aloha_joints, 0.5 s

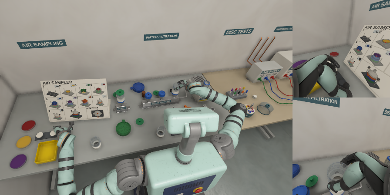R joints 69 72 -48 111 68 -77 135, 616 -225 181, 41 50 -76, 78 -62 1, 59, tips 16 5 105, 17 78 105, 3 77 105. L joints -9 59 34 115 58 -75 116, 457 569 122, 71 -22 -67, -29 -96 1, 31, tips 13 -10 91, 13 -70 92, 5 -37 62. Torso joints 208. Base. Camera -136 251 996, 63 -20 -75, -24 -97 6
[-0.149, 1.027, 0.598, 2.003, 1.016, -1.302, 2.024, 0.39, 0.013, -0.010, 0.091, 0.013, -0.070, 0.092, 0.005, -0.037, 0.062, 1.211, 1.250, -0.841, 1.937, 1.191, -1.352, 2.353, 0.74, 0.016, 0.005, 0.105, 0.017, 0.078, 0.105, 0.003, 0.077, 0.105, 0.208, 0.000, 0.000, 0.000]

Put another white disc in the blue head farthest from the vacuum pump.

[-0.107, 0.905, 0.573, 1.839, 0.731, -1.307, 2.141, 0.39, 0.013, -0.009, 0.091, 0.013, -0.070, 0.092, 0.005, -0.037, 0.061, 1.251, 1.374, -0.771, 2.001, 1.377, -1.333, 2.240, 0.68, 0.012, 0.008, 0.105, 0.017, 0.074, 0.105, 0.003, 0.074, 0.106, 0.208, 0.000, 0.000, 0.000]
